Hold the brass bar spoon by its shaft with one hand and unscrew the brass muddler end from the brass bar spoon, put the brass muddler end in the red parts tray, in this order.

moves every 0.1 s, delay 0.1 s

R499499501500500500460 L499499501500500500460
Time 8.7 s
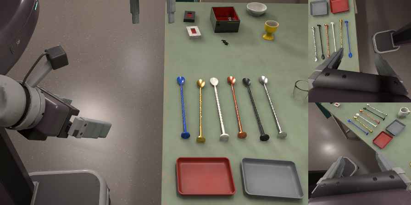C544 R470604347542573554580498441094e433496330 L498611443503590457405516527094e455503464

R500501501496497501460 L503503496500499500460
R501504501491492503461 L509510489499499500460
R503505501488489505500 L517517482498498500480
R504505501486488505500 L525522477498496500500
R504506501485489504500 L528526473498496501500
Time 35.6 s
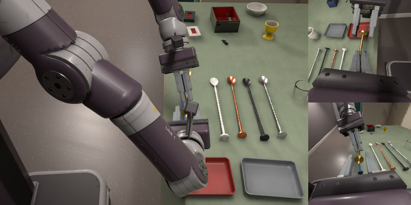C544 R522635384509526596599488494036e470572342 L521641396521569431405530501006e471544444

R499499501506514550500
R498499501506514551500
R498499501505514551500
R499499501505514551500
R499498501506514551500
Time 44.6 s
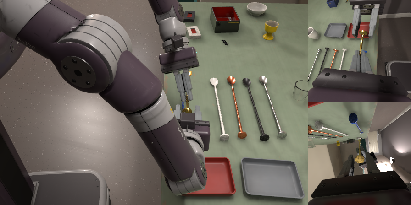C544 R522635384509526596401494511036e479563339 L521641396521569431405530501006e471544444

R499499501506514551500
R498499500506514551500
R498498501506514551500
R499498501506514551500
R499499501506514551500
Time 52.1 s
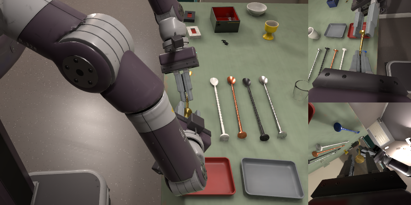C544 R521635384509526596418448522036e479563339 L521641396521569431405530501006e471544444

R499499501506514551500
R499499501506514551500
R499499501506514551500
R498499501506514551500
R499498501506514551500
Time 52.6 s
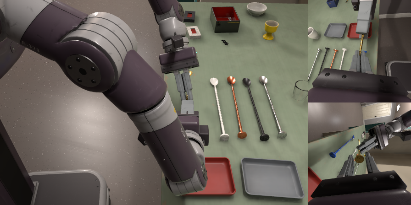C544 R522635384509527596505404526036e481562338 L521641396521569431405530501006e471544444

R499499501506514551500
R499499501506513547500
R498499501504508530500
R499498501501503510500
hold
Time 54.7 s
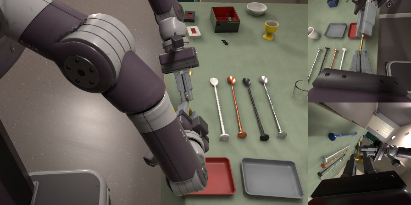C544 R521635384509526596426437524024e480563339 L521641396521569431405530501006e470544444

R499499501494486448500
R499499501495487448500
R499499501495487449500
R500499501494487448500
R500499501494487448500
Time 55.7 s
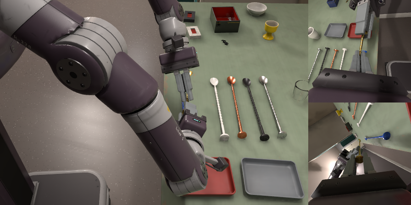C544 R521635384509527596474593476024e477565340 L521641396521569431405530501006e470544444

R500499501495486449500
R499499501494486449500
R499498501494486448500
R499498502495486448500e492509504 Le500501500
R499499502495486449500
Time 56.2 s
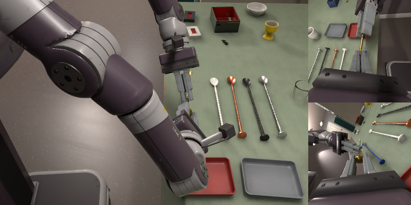C544 R521635384509527596568569475024e474567341 L521641396521569431405530501006e471544444

R499499501494486449500
R499499501494487449500
R499499501495488452500
R499499501497492470500
hold
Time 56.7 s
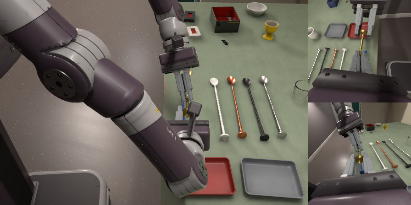C544 R521635384509526596599485495024e470571342 L521641396521569431405530501006e470544444

R500499501500500498500
hold
R499499501500501500512
hold
hold
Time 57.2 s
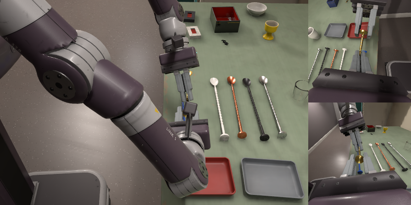C544 R521635384509526596598481496036e470571342 L521641396521569431405530501006e470544444

hold
R499498501500501503500
R499498501502506522500
R499499501505511541500
R499499501506514550500
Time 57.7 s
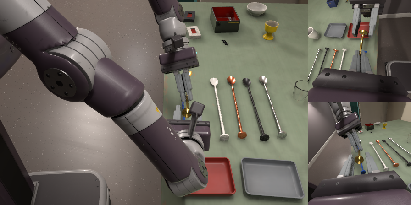C544 R522635384509526596599504489036e471570342 L521641396521569431405530501006e470544444

R499499501506514551500
R499499501506514551500
R498499501505514551500
R498498501505514551500
R499498501506514551500
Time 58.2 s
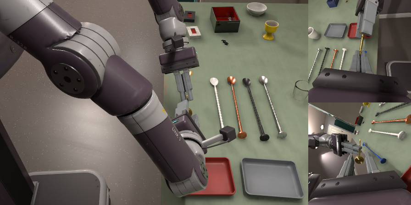C544 R521635384509526596547584473036e474567341 L521641396521569431405530501006e470544444

R499499501506514551500
R498499501506514551500
R499499501506514551500
R499499501505514551500
R499499501505514551500
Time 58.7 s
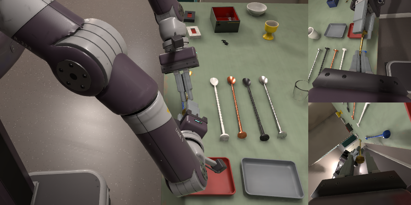C544 R522635384509526596449584482036e477565340 L521641396521569431405530501006e470544444

R499499501506514551500
R498499501506514551500
R499498501506514551500
R499499501506514551500
R498499501506513551500
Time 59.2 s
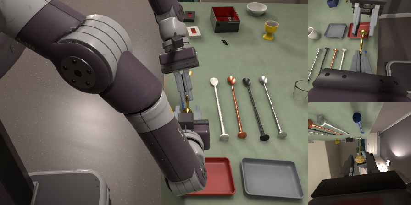C544 R522635384510526596400504509036e479563339 L521641396521569431405530501006e470544444

R499498501506514551500
R499499501506514551500
R498499501506514551500
R499499501506514551500
R499498501506514551500
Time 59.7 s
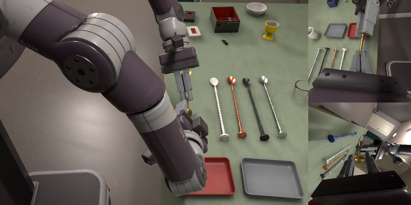C544 R521635384509526596447420527036e480562339 L521641396521569431405530501006e470544444

R499499501506514551500
R499499501506514551500
R499499501506514551500
R499499501506514551500
R499499501506513547500
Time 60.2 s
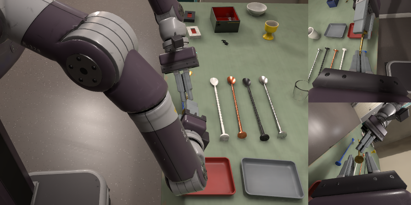C544 R522635384509527596544413520036e481562338 L521641396521569431405530501006e470544444

R498499501504508529500
R499498500501503510500
hold
R499499501
hold
hold
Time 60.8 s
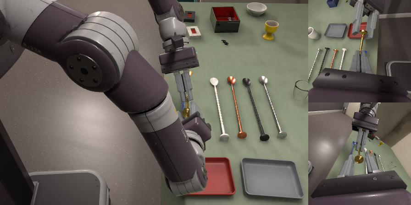C544 R522635384509526596574434511036e481562338 L521641396521569431405530501006e470544444

R499499501500500500464
hold
hold
hold
R499498501499497488500
R499498501496491467500
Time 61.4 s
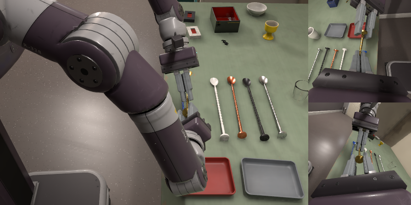C544 R522635384509526596574434511024e481562338 L521641396521569431405530501006e470544444

R499498501494487453500
R499499501494486449500
R499499501494486449500
R499499501494486449500
R499499501494486449500
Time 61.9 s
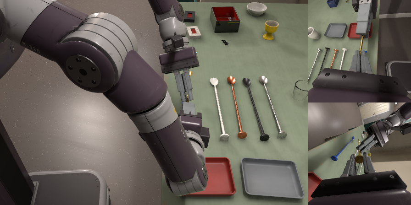C544 R522635384509527596499404527024e481562338 L521641396521569431405530501006e470544444

R499498501494486448500
R499498501494486448500
R499499501494486449500
R499499501494486449500
R499499501494487448500
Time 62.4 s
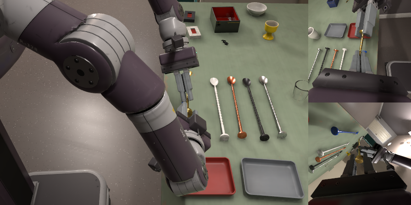C544 R521635384508527596414453521024e480563339 L521641396521569431405530501006e470544444

R499499501495487448500
R499499501494487449500
R500499501494487449500
R500499501494486449500
R499499501494486448500
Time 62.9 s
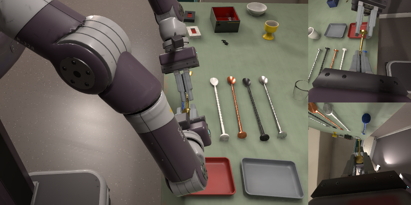C544 R521635384509526596412547495024e478564339 L521641396521569431405530501006e470544444

R499499501494487448500
R500498501495487448500
R500498501495486449500
R499499501495486448500
R499499501495487448500
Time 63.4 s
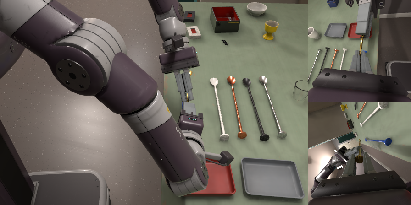C544 R521635384508527596493596474024e476565340 L521641396521569431405530501006e470544444

R499498501495487449500
R499498501494486449500
R499499501494486448500
R499499501494486448500
R500499501494486449500e491511504
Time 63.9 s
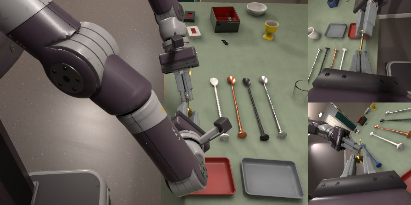C544 R521635384509526596581553478024e474567341 L521641396521569431405530501006e470544444

R500499501494486449500
R499499502496489460500
R499498501498495481500
hold
hold
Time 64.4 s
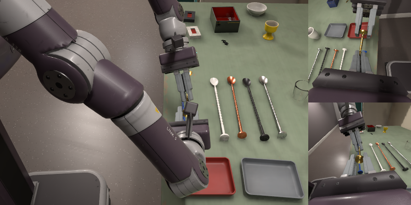C544 R521635384508526596598481497024e470571342 L521641396521569431405530501006e470544444

hold
R499499501500501500512
hold
hold
hold
R499499501502503511500
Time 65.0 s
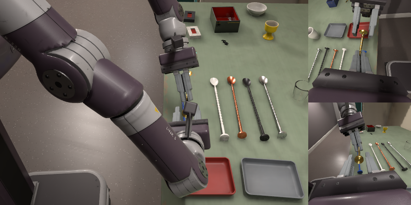C544 R521635383509527596598481496036e470571342 L521641396521569431405530501006e470544444

R499499501504509532500
R499499501505513547500
R499498501506514551500
R498499501506514551500
R499499501505514551500
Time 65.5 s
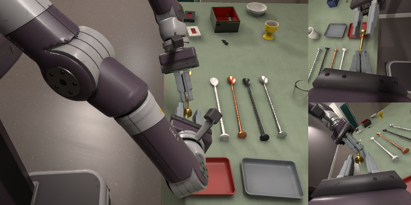C544 R522635384509526596589542480036e472569341 L521641396521569431405530501006e470544444

R499499501505514551500
R499498501506514551500
R499498501506514551500
R498499501505514551500
R498499501505514551500
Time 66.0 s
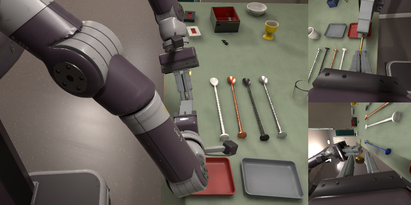C544 R522635384509526596508596473036e476566340 L521641396521569431405530501006e470544444

R499499501506514550500
R499499501506514551500
R499499501506514551500
R499499501505514551500
R499499501505514551500
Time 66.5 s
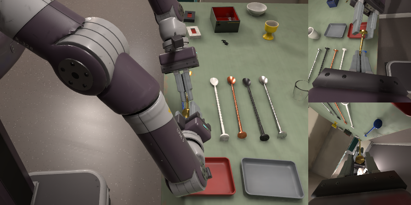C544 R522635384509526596419559492036e478564339 L521641396521569431405530501006e470544444

R498498501506514551500
R498498501506514551500
R499499501506514551500
R499499501506514551500
R499499501506514551500
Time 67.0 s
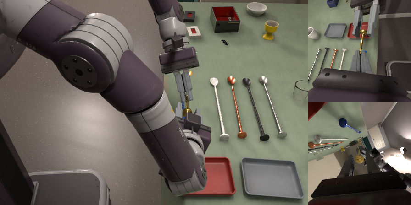C544 R521635384509527596408466519036e479563339 L521641396521569431405530501006e470544444

R499499501506514551500
R499499501506514551500
R499499501506514551500
R499499501506514551500
R499499501506514551500
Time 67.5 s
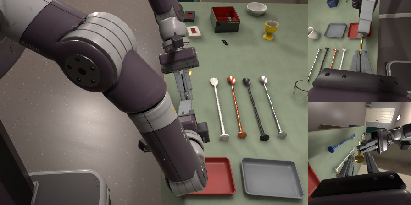C544 R522635384509527596485405528036e481562338 L521641396521569431405530501006e470544444

R498498501506514551500
R498498501506514551500
R499499501505511540500
R499499501502505518500
hold
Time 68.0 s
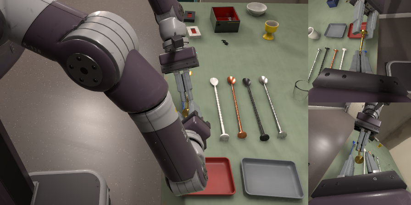C544 R521635384509526596571431512036e481562338 L521641396521569431405530501006e470544444

hold
hold
R499499501500500500464
hold
hold
hold
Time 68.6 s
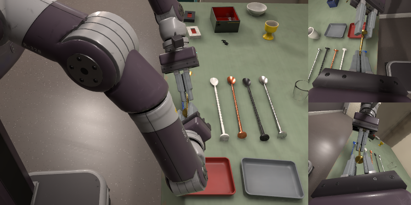C544 R521635384509527596574434512024e481562338 L521641396521569431405530501006e470544444

R499499501499497488500
R499499501497491467500
R499498500495487453500
R499498501494487449500
R499499501494487449500
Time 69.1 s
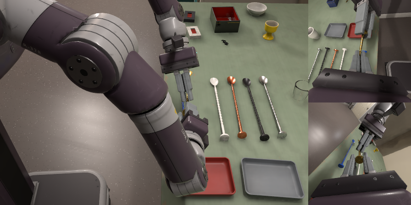C544 R521635383508526596538410521024e481562338 L521641396521569431405530501006e470544444

R499499501494486448500
R499498501494486448500
R500498501494486449500
R499499501494486449500
R499499501494486448500
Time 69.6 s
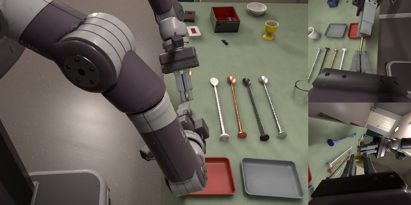C544 R521635384509527596442423527024e480562338 L521641396521569431405530501006e470544444

R499498501494486448500
R499498501494486449500
R499499501494487449500
R500499501495487448500
R500499501494486448500
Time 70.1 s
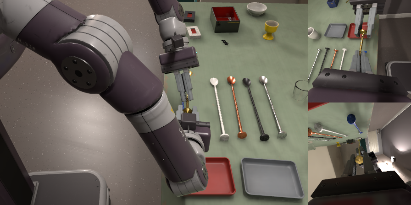C544 R521635384509527596401509506024e479563339 L521641396521569431405530501006e470544444

R499499501494487449500
R499498501495487449500
R499498501495487448500
R499499501494487448500
R499499501494486448500
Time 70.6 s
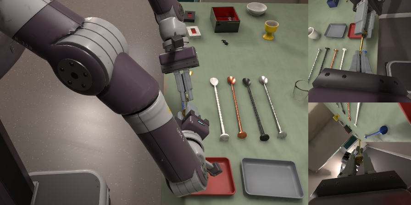C544 R521635383509526596454587480024e477565339 L521641396521569431405530501006e470544444

R500499501494486449500
R499499501495486449500
R499499501495486448500
R499498501494486448500
R499498501494486448500
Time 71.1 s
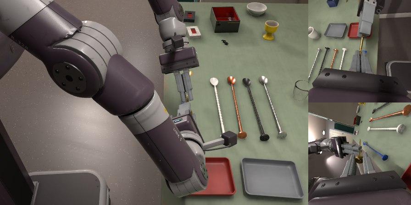C544 R521635383509526596552581473024e475567340 L521641396521569431405530501006e470544444

R499499501494486449500e492510503
R499499501495486449500
R499499501495486449500
R499499501495490460500
R499499501498496481500
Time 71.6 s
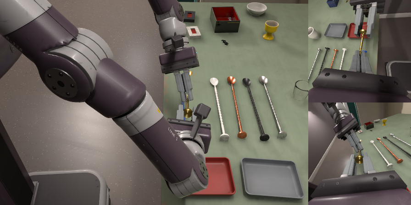C544 R521635383508526596600498492024e471571342 L521641396521569431405530501006e470544444

hold
hold
R500499501500500500512
hold
hold
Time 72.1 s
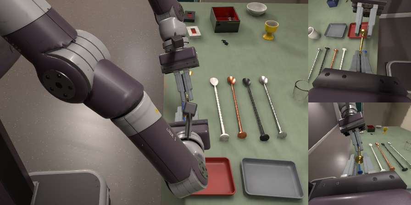C544 R521635383509526596598481496031e470571342 L521641396521569431405530501006e470544444

hold
R498498501500502503500
R498498501502506522500
R499499501505511541500
R499499501506514549500
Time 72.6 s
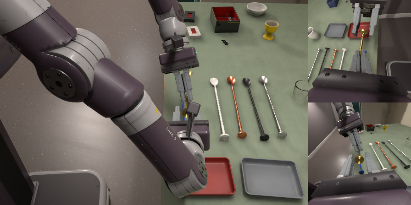C544 R521635383509526596600495492036e471570342 L521641396521569431405530501006e470544444

R499499501506514551500
R499499501505514552500
R498499501505514552500
R499498501506514550500
R499499501506514551500
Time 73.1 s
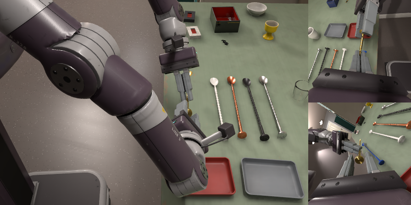C544 R521635383509526596555579473036e474567340 L521641396521569431405530501006e470544444

R498499501506514551500
R498499501505514551500
R499499501505514551500
R499499501506514551500
R499499501506514551500
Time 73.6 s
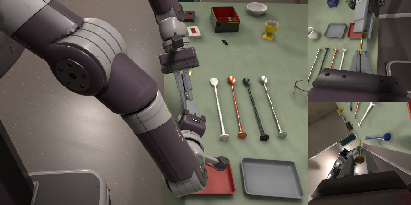C544 R521635383509526596458588480036e477565340 L521641396521569431405530501006e470544444

R499499501506514551500
R499498501506514551500
R499498501506514551500
R499499501506513551500
R498499501506513551500
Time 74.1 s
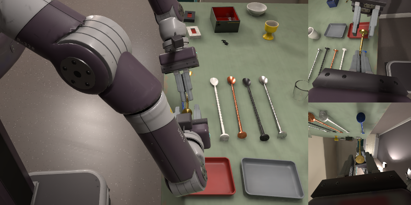C544 R522635383510526596401514506036e479563339 L521641396521569431405530501006e470544444

R498499501505514551500
R499499500505514551500
R499499501506514551500
R499499501506514551500
R499498501506514551500
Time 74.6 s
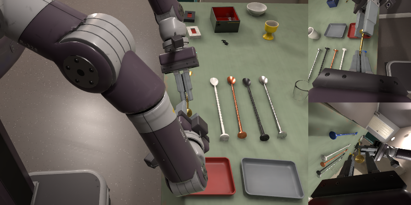C544 R521635383509526596438426526036e480562338 L521641396521569431405530501006e470544444

R498499501506514551500
R498499501506514551500
R499498501506514551500
R499499501506514551500
R499499501506513548500
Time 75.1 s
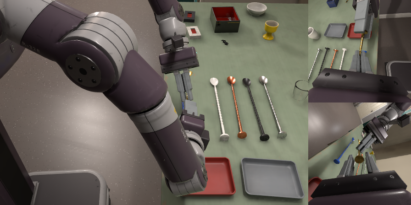C544 R521635383509526596534409522036e481562338 L521641396521569431405530501006e470544444

R499499501504508530500
R499499501501503510500
hold
hold
R499499501500500499464
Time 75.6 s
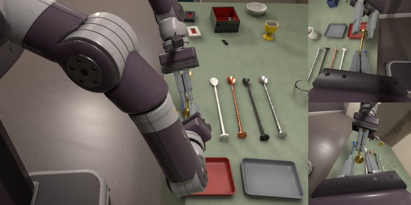C544 R522635383509526596574434511036e481562338 L521641396521569431405530501006e470544444

hold
hold
hold
R499498501498497488500
R499498501496491467500
